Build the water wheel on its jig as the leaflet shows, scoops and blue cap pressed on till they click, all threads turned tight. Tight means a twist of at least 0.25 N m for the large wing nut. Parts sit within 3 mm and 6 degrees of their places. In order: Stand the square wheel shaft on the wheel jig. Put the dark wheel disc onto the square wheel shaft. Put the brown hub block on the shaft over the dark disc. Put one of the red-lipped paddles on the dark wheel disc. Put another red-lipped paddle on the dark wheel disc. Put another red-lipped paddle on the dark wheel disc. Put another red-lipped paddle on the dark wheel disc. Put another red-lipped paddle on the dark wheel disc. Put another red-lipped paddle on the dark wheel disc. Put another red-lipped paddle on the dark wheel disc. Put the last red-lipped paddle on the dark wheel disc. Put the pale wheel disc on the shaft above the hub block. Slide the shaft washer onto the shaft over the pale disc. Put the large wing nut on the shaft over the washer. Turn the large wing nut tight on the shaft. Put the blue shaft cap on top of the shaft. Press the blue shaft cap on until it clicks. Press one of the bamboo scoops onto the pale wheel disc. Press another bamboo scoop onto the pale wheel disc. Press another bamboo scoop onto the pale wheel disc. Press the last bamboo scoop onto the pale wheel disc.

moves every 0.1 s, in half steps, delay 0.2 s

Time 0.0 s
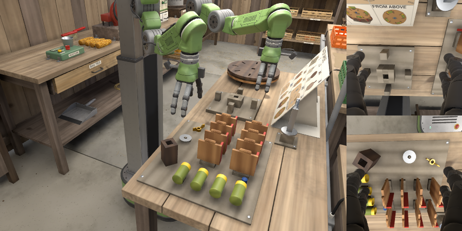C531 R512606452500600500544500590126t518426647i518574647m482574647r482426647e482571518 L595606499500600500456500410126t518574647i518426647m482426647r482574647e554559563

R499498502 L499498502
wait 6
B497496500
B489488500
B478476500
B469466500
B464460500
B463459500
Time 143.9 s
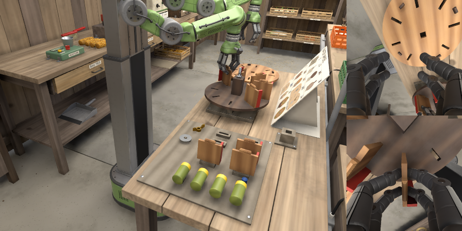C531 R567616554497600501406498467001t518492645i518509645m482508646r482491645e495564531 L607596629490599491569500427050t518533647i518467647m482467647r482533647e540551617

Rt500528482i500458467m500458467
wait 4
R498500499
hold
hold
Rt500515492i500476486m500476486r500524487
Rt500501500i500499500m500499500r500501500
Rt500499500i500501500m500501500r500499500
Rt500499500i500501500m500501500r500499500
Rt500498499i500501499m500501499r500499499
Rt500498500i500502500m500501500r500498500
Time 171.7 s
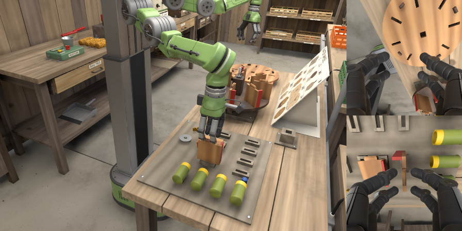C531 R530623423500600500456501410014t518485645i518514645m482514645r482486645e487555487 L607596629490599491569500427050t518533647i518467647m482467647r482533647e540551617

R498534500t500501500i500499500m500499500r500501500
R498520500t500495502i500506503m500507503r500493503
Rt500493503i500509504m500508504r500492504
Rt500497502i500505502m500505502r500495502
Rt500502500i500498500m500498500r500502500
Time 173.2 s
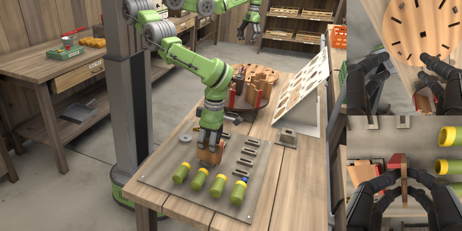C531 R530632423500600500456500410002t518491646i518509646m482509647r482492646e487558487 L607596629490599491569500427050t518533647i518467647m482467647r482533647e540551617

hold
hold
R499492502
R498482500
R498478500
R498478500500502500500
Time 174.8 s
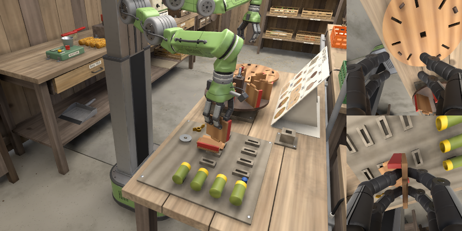C531 R537613434500600499426499433001t518492646i518509646m482509646r482492646e487554493 L607596629490599491569500427050t518533647i518467647m482467647r482533647e540551617

R525470554502534500500
R523472554500534500500
R521474555500536500500
R521474555502536500500
R520474557502536500500
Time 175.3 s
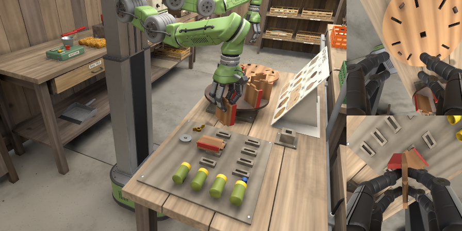C531 R545605450500600499407500464001t518492646i518509646m482509646r482492646e487554501 L607596629490599491569500427050t518533647i518467647m482467647r482533647e540551617

R518476557500536500500
R518478557500534500500
R516478558502534500500
R514480560502536500500e498492519 Le502502500
R512482561500536500500
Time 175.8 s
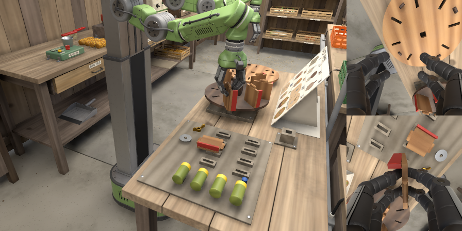C531 R550599464500600499400500493001t518492646i518509646m482509646r482492646e487554505 L607596629490599491569500427050t518533647i518467647m482467647r482533647e540551617

R512484561500536500500
R510484561502536500500
R508486562502534500500
R506488562502534500500
R503490563500536502500
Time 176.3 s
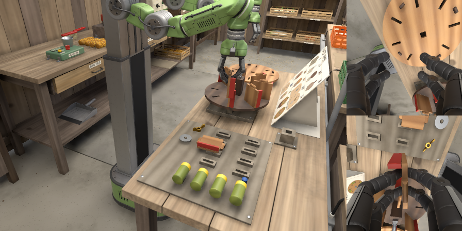C531 R553594481500600499404500527001t518492646i518509646m482509646r482492646e486554511 L607597629490599491569500427050t518533647i518467647m482467647r482533647e540551617

R501494564500536502500
R499496564502534500500
R495500565502534500500
R492508563500536500500
R490514562500536500500
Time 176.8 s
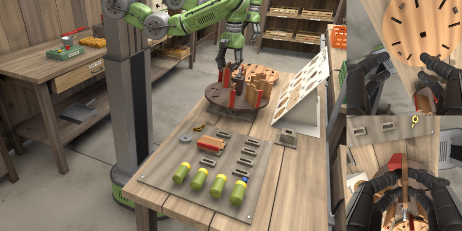C531 R554593499500600500418500557001t518492646i518509646m482509646r482492646e484555516 L607596629490599491569500427050t518533647i518467647m482467647r482533647e540551617

R487522559502536500500
R486530553502536500500
R486542544502534500500
R485548534502534500500
R487552524500534500500
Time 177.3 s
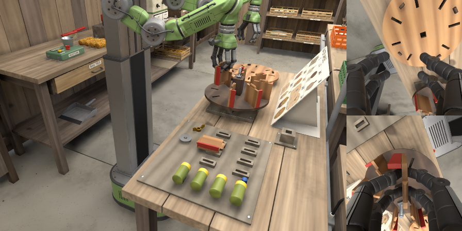C531 R551600516500600500444500583001t518492646i518509646m482509646r482492646e479564520 L607596629490599491569500427050t518533647i518467647m482467647r482533647e540551617

R491550512500530500500
R495540505502522500500
R496526501502516500500
R496512501500508500500
hold
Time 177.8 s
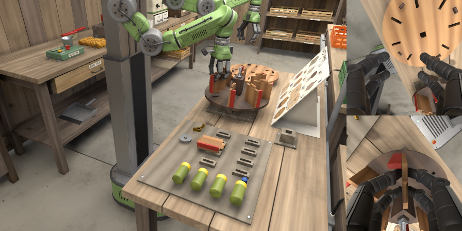C531 R550612520500600500465500594001t518492646i518509646m482509646r482492646e477573521 L607596629490599491569500427050t518533647i518467647m482467647r482533647e540551617

R498500499
hold
R498500499
R498508499504500501500t500529481i500456465m500456465
R497516497507500503500
R497516497
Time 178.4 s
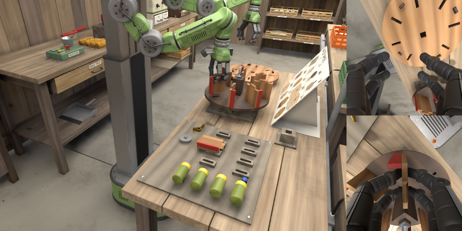C531 R550613520499600500467499594001t518492646i518509646m482509646r482492646e477574521 L607596629490599491569500427050t518533647i518467647m482467647r482533647e540551617

R500510498
R498510499
R498510499
R498510499
R498508500
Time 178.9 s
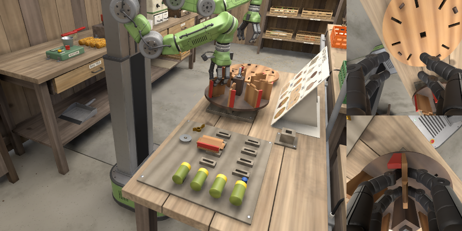C531 R550617519498600503467497594001t518492646i518509646m482509646r482492646e477576521 L607596629490599491569500427050t518533647i518467647m482467647r482533647e540551617

R498506500
hold
hold
Rt500523487i500464476m500464476r500534478
Rt500508496i500486494m500486494r500513494
Rt500499500i500500501m500500501r500500501
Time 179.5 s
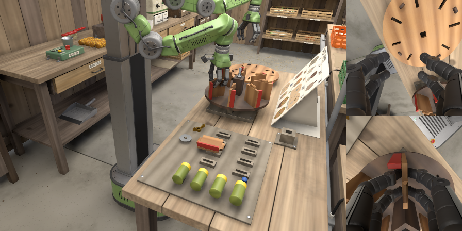C531 R550618519499600503467497594002t518491646i518509646m482509646r482491646e477576521 L607596629490599491569500427050t518533647i518467647m482467647r482533647e540551617

Rt500499500i500501500m500501500r500499500
Rt500499500i500502500m500501500r500499500
Rt500499499i500502499m500501499r500499499
Rt500495499i500505499m500505499r500494499
Rt500493500i500506499m500507499r500493499
R496498499t500495501i500504500m500505500r500494500
Rr500497501
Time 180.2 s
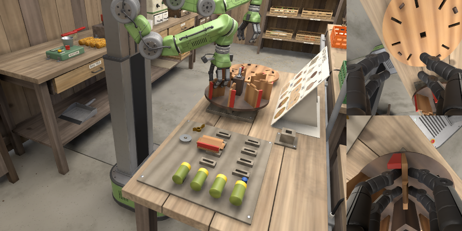C531 R550619519498600503467497594010t518488645i518513646m482513646r482488646e477576521 L607597629490599491569500427050t518533647i518467647m482467647r482533647e540551617

R498496499
R498482499
R498466499
R498454499
R500448498t500497500i500504500m500503500r500497500
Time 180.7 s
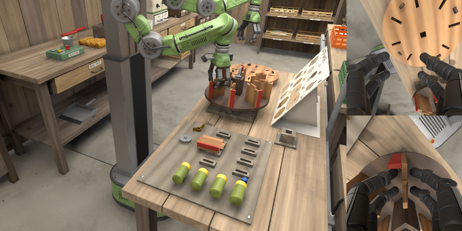C531 R550617519498600503467497594019t518483646i518517646m482517646r482482647e477576521 L607596629490599491569500427050t518533647i518467647m482467647r482533647e540551617

R508454490501506496500t500491500i500509500m500509500r500492500
R519464475503512493500t500486500i500514500m500514500r500487500
R532472451502516491500t500483500i500517500m500517500r500483500
R541478429503520487500t500483500i500518500m500518500r500482500
R539484413503524485500t500483500i500518500m500518500r500482500
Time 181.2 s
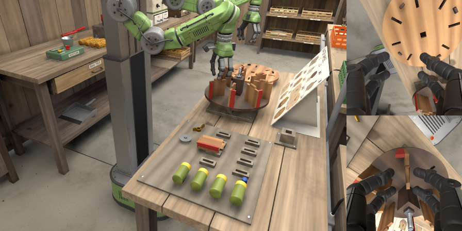C531 R552605517501600504471497596036t518474646i518525646m482525646r482475647e480571520 L607596629490599491569500427050t518533647i518467647m482467647r482533647e540551617

R528488403500526484500t500483500i500518500m500518500r500482500
R510490395500528482500t500488500i500513500m500513500r500487500
R492492395498528482500
R474494397498526484500
R461496402498526484500
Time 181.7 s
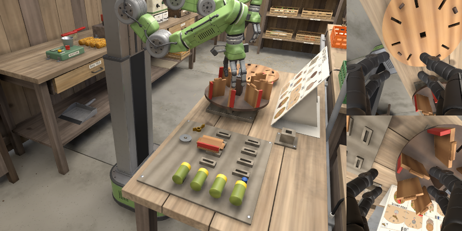C531 R562601490517598504496497600091t518446647i518553647m482553647r482447647e485574512 L607597629490599491569500427050t518533647i518467647m482467647r482533647e540551617

R447498408496528484500
R438498412494528485500
R430496420494526485500
R423496426494526485500
R421498436493526487500
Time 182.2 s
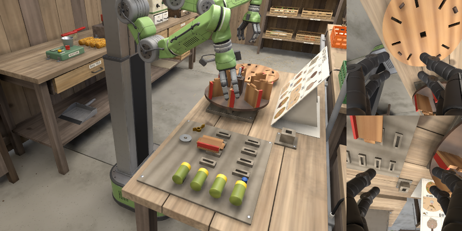C531 R551600467531595497518498598093t518445647i518554647m482554647r482446647e478577510 L607596629490599491569500427050t518533647i518467647m482467647r482533647e540551617

R426496448493522487500
R440498463494518491500
R460500477497512495500
R479500489
Re489474515
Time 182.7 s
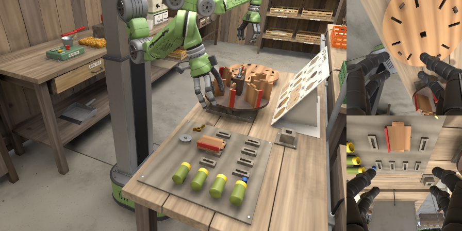C531 R533599450540590484538499592093t518445647i518554647m482554647r482446647e468580515 L607596629490599491569500427050t518533647i518467647m482467647r482533647e540551617

Re491472514
Re491474514
hold
hold
R498500500
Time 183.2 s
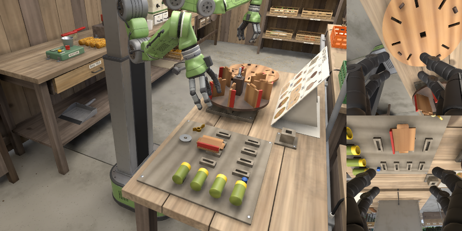C531 R530599449541590483540499592093t518445647i518554647m482554647r482446647e467580516 L607596629490599491569500427050t518533647i518467647m482467647r482533647e540551617

R498508500e499508502 L498506500e500508500
R498520500e499522502 L498520500e500520500
R498532500e500536500 L498534500e500534500
R498542499e499542502 L498544500e500544500
R498550500e497544505 L498550500e500550500
R498550500e497546505 L498548500e500548500
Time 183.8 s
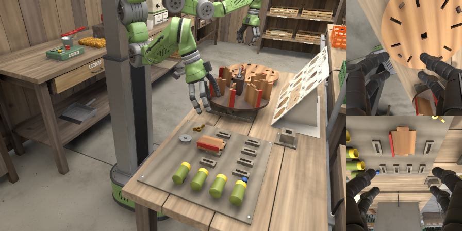C531 R530605449541590483540499592093t518445647i518554647m482554647r482446647e467584516 L607602629490599491569500427050t518533647i518467647m482467647r482533647e540556617

R498546500e499546502 L498544500e500546500
R498542500e500546500 L498540500e500544500
R498542500e500546500 L498542500e500544500
R498542500e500546500 L498542500e500544500
R498544499e500546500 L498544500e500546500
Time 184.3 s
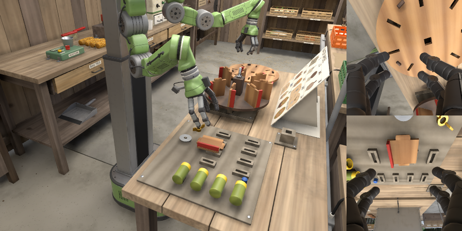C531 R530620449541590483540499592093t518445647i518554647m482554647r482446647e467599517 L607616629490599491569500427050t518533647i518467647m482467647r482533647e540571617

R498544499e500546500 L498544500e500546500
R498542500e500544500 L498542500e500544500
R498532500e501542498 L498532499e500536500
R498520500e503532495 L498520500e502524500
hold
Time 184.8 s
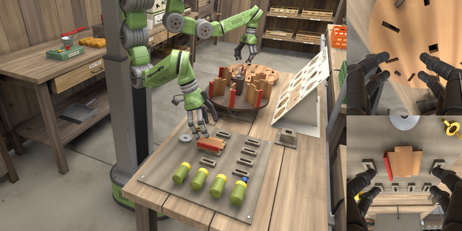C531 R530630449541590483540499592093t518445647i518554647m482554647r482446647e467608516 L607627629490599491569500427050t518533647i518467647m482467647r482533647e540581617

hold
R498500500
hold
hold
R504514499498502499500
R509526496497500497500
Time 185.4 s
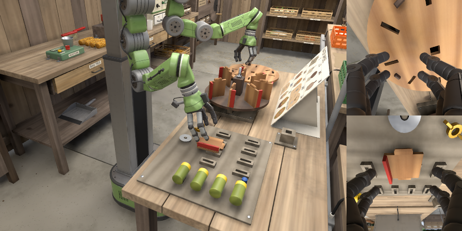C531 R530632449541590483540499592093t518445647i518554647m482554647r482446647e467612516 L607629629490599491569500427050t518533647i518467647m482467647r482533647e540584617

R511532495497500497500
R511532495497500497500
R511528495
R509524496
R509520496
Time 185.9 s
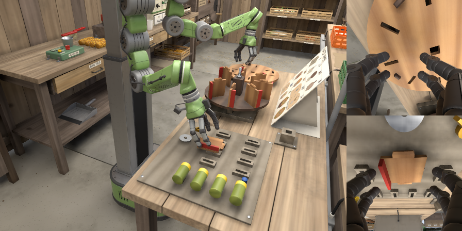C531 R533638448542589481540500591093t518445647i518554647m482554647r482446647e466614518 L607629629490599491569500427050t518533647i518467647m482467647r482533647e540584617

R507518496
R503512497
hold
hold
Rt500505500i500497500m500497500r500501500
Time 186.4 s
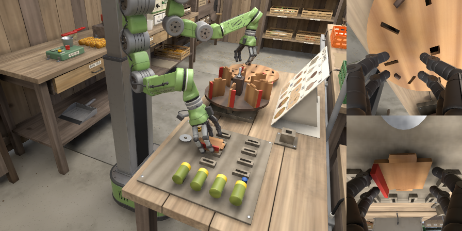C531 R536644447543588481540500592093t518445647i518554647m482554647r482446647e466614517 L607629629490599491569500427050t518533647i518467647m482467647r482533647e540584617

Rt500507500i500492500m500492500r500507500
Ri500490500m500490500r500510499
Rt500502500i500495500m500495500
Ri500496500m500496500
Rt500501500i500499500r500499500
Rt500503500i500499500
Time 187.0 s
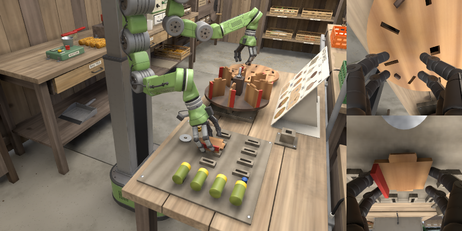C531 R535644447543588481540500591080t518452647i518547647m482546647r482454646e466614517 L607629629490599491569500427050t518533647i518467647m482467647r482533647e540584617

Rt500504500
Rt500506500i500490500m500491500r500511500
Rt500519498i500470496m500472495r500530496
Rt500530494i500454488m500458487r500544488
Rt500523496i500461492m500473492r500533492
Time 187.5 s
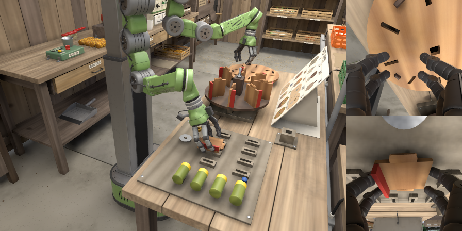C531 R535644447543588481540500591077t518454647i518547647m482542647r482454646e466614517 L607629629490599491569500427050t518533647i518467647m482467647r482533647e540584617

Rt500511499i500469496m500501501r500517497
Rt500505500i500475499m500519508r500509500
Rt500501500i500480499m500522507r500505500
R498498500t500498500i500486500m500518503r500501500
R498488500t501498500i500489500m500513501r499500500
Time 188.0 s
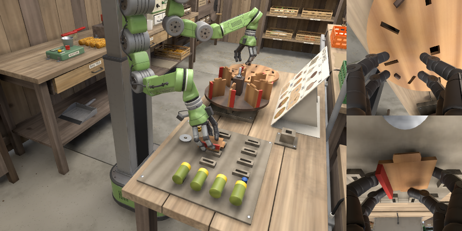C531 R535644447543588481540500591075t518460646i518551646m482517643r482462646e466614517 L607629629490599491569500427050t518533647i518467647m482467647r482533647e540584617

R498478500t501498500i500491500m500509501r500499500 L498498499
R498472500t500499500i500493500m500507500
R498474499501498504500t500499500i500495500m500505500r500499500
R499480496502492510500i500495500m500502500r500501500
R501488496505486513500t500504500i500489500m500496500r500506500
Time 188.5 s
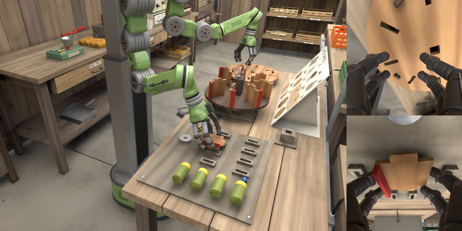C531 R535640447543588481540500591077t519455647i518548646m482538646r482456647e467614517 L607629629490599491569500427050t518533647i518467647m482467647r482533647e540584617

R500492492506482517500t500508500i500484499m500490499r500512499
R500492490507480523500t500510500i500482499m500488499r500515499
R500490490506478525500t500507499i500485499m500494499r500511499
R500488490506476523500t500504500i500489500m500502501r500506500
R500490490504476524500t500501500i500491500m500507501r500503500
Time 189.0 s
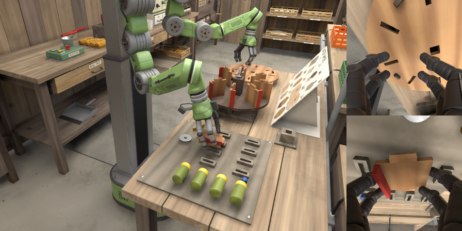C531 R535637445532594490528501596076t518456647i518547646m482532646r482457647e474611508 L607629629490599491569500427050t518533647i518467647m482467647r482533647e540584617

R499492488502478526500t501500500i500493500m500508501r500501500
R501492487502478526500t500499500i500494500m500507500r500501500
R502492489502478524500i500495500m500505500r500501500
R500492490500476525500t500501500i500492500m500502500
R500492490498476525500t500505500i500487500m500495500r500507500
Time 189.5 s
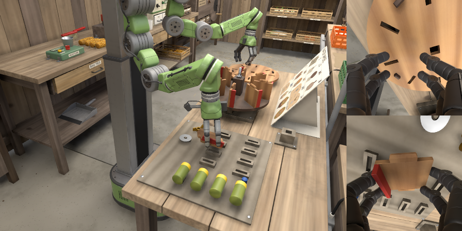C531 R535635442508600498504501600078t519454647i518547647m482538646r482456647e485600497 L607629629490599491569500427050t518533647i518467647m482467647r482533647e540584617

R500492490495478524500t500509500i500483499m500489499r500513499
R498494490495478524500
R500494490495478524500t500507499i500486499m500496499r500510499
R499494488493478524500t500503500i500489500m500503501r500505500
R500496490491476525500t500501500i500491500m500507501r500503500
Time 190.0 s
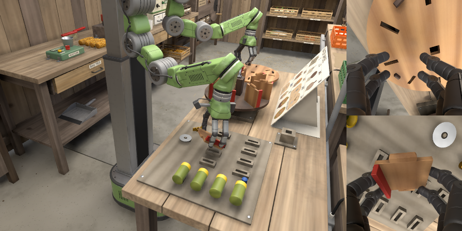C531 R535633439485599495482502598076t518456647i518547647m482530646r482458647e492592494 L607629629490599491569500427050t518533647i518467647m482467647r482533647e540584617

R500496490491476523500t500501500i500493500m500508501r500501500
R498496490491478523500t500499500i500494500m500507500r500501500
R498496492489478523500i500495500m500505500r500500499
R500496490489478521500t500502500i500491500m500500499r500503500
R498496490489478521500t500506499i500487499m500494499r500508499
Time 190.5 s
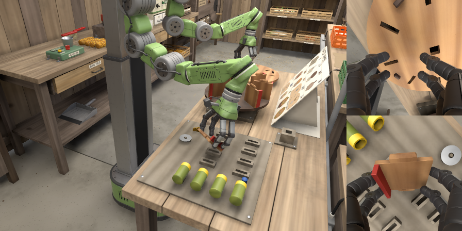C531 R535632436468593484463503593077t518454647i518547647m482538647r482456647e496589494 L607629629490599491569500427050t518533647i518467647m482467647r482533647e540584617

R498498490487476522500t500510499i500482498m500488498r500514499
R498498490484476520500m500491499r500513499
R498498490484478520500t500505500i500487499m500499500r500508500
R496498491484478520500t500502500i500490500m500505501r500504500
R496500491484478518500t500501500i500492500m500508501r500502500
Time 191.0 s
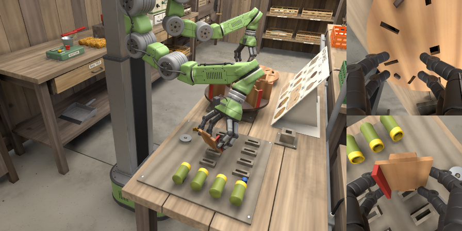C531 R534631432455582465443504582076t518456646i518547647m482530645r482458646e499589497 L607629629490599491569500427050t518533647i518467647m482467647r482533647e540584617

R498500490481478517500t500500501i500494500m500507501r500501500
R498500490481476517500i500495500m500506501r500499500
R496500491481476517500t501500500i500496500
R494502491481478515500t500504500i500489500m500497500r500505500
R496504491481478515500t500508499i500484499m500490499r500512499
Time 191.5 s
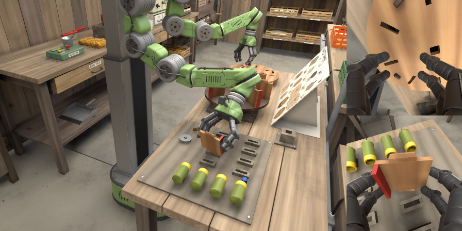C531 R534631429452566443426505567078t518454647i518547647m482538646r482456646e497594503 L607629629490599491569500427050t518533647i518467647m482467647r482533647e540584617

R496502491480478513500t500512499i500480498m500486498r500517499
R496502491482480510500t500510499i500483499m500492499r500513499
R497502495485486508500t500505500i500487500m500501500r500507500
R495502497489490505500t500502500i500489500m500507501r500503500
Rt500501500i500491500m500509501r500501500
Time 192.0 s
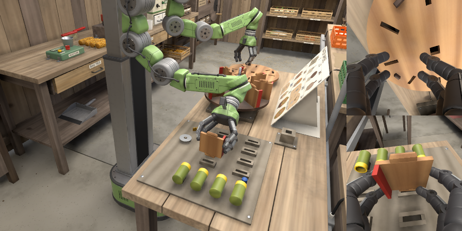C531 R534631426458549423414505550075t518456647i518548647m482528645r482459647e491600508 L607629629490599491569500427050t518533647i518467647m482467647r482533647e540584617

R498500499498498500500t500499500i500493500m500508501r500500499
Ri500494500m500506500r500499500
Rt500499500i500496500m500505500
Rt500503500i500491500m500499500r500503500
Rt500507499i500486499m500493499r500510499
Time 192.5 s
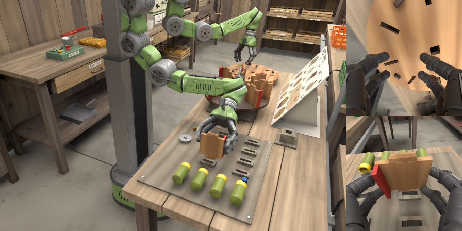C531 R534631425461544419411505546078t518454647i518547647m482539646r482456646e489601509 L607629629490599491569500427050t518533647i518467647m482467647r482533647e540584617

R496500499t500511500i500482499m500488499r500514499
Rt500509500m500491499r500512499
Rt500505500i500488499m500499500r500507500
Rt500502500i500490500m500506501r500503500
Rt500501500i500492500m500508501r500501500
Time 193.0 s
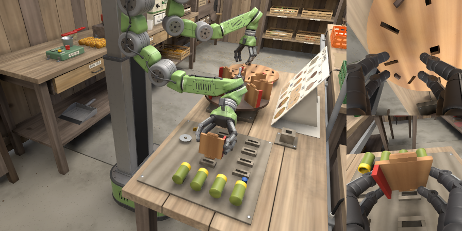C531 R533631425461544419411505546076t518456647i518547647m482529645r482458646e488602509 L607629629490599491569500427050t518533647i518467647m482467647r482533647e540584617

Rt501500500i500494500m500507501r499500500
R496504501t500499500i500495500m500506500r500499500
R493514506501502498500t500501500
R491518506501502496500t500504500i500489500m500498500r500505500
R495514503t500508500i500484499m500491499r500511500
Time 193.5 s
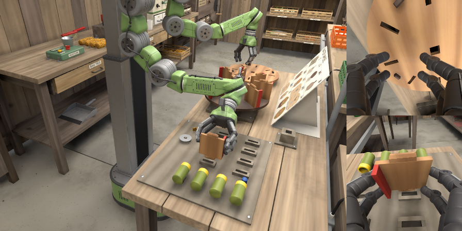C531 R533632425461544419411505546078t519454647i518547647m482538647r482456647e488602509 L607629629490599491569500427050t518533647i518467647m482467647r482533647e540584617

R496510501t500510499i500482498m500488498r500514499
R498510499i500484499m500492499r500512499
R498512499t500505499i500488499m500501500r500506499
R498510500t500502500i500490500m500506501r500503500
R498508500t500501500i500492500m500508501r500501500
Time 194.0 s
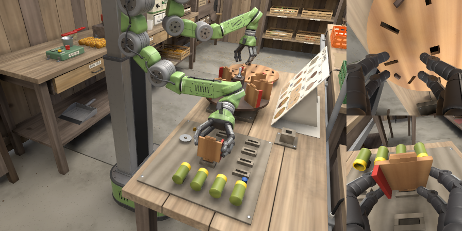C531 R532636426461545420412506547076t518456646i518547647m482529645r482459647e487603510 L607629629490599491569500427050t518533647i518467647m482467647r482533647e540584617

Rt500500501i500494500m500507501r500499500
Rt500499500i500495500m500506500
Rm500504500r500499500
Rt500504500i500489500m500498500r500504500
Rt500503500i500495500m500498500r500503500
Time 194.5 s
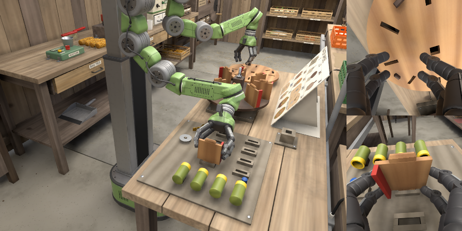C531 R532638426461545420412506547078t518453647i518547647m482539646r482456647e488603510 L607629629490599491569500427050t518533647i518467647m482467647r482533647e540584617

Rt500501500i500501500m500499500r500501500
Rt500499500i500502500m500502500r500499500
Rt500498500i500502500m500503500r500498500
Rt500497500i500502500m500503500r500497500
Rt500496500i500503500m500504500r500496500
R498500500t500492500i500508500m500513500r500491500
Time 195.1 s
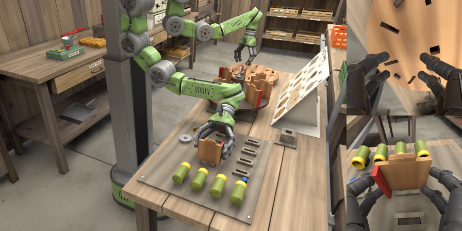C531 R532638426461545420412506547080t518453647i518549647m482539646r482455647e488603510 L607629629490599491569500427050t518533647i518467647m482467647r482533647e540584617

Rt500494500m500514500r500491500
Ri500503500
hold
hold
hold
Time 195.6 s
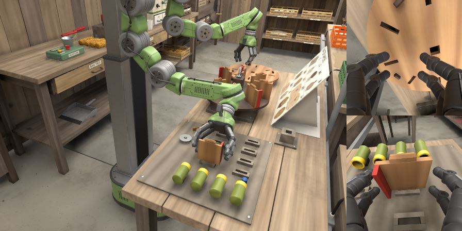C531 R532638426461545420412506547095t518445647i518556647m482554647r482445647e488603510 L607629629490599491569500427050t518533647i518467647m482467647r482533647e540584617

R501496506
R506490517
R510484526
R513482530502502500500
R512482526505508497500t500507500i500495500m500494500r500505500
R510486516509516494500t500513500i500490500m500488500r500511500
